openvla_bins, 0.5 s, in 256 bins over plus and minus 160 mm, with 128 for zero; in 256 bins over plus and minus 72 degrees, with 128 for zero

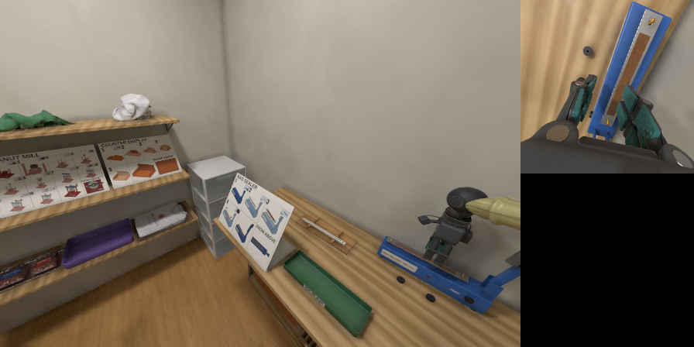R 644 294 640, 0 90 43, 73 -29 62, 46. Camera 688, 0 -90 -43

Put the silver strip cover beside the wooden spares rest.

136 125 155 128 131 129 104
